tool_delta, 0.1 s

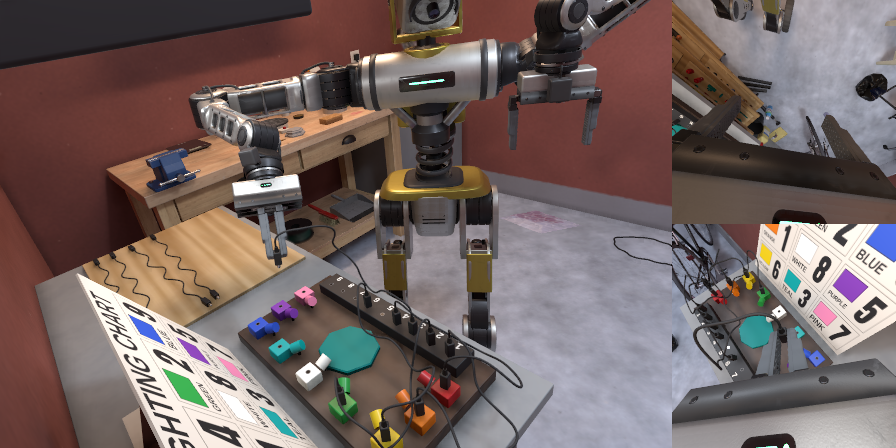R -149 328 558, 9 71 -70, -97 -9 -22, 11. L 351 265 715, 0 100 0, 97 0 -23, 110. Base. Camera 524, -7 47 88, 99 15 0

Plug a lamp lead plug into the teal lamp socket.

R475493541503515509489 L500500500 B500500500
